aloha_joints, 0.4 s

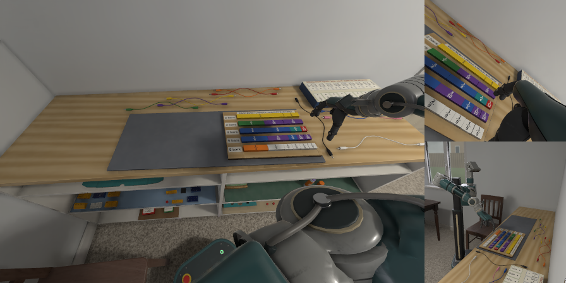R joints 52 141 -79 121 -85 27 -161, 230 -561 160, 2 -1 -100, 87 -50 2, 94, tips 15 -8 124, 24 101 125, 6 101 126, -10 40 66, -21 39 59. Torso joints 612. Base. Head -32 52. Camera 113 -44 546, 52 -32 -79, -53 -85 0
[0.913, 2.455, -1.375, 2.119, -1.483, 0.463, -2.806, 0.98, 0.015, -0.008, 0.124, 0.024, 0.101, 0.125, 0.006, 0.101, 0.126, -0.010, 0.040, 0.066, -0.021, 0.039, 0.059, 0.612, 0.000, 0.000, 0.000, -0.558, 0.910]

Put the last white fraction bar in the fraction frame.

[0.913, 2.468, -1.282, 2.156, -1.466, 0.556, -2.759, 1.00, 0.015, -0.012, 0.123, 0.024, 0.106, 0.124, 0.006, 0.107, 0.125, -0.010, 0.040, 0.066, -0.021, 0.039, 0.059, 0.613, 0.000, 0.000, 0.000, -0.557, 0.910]
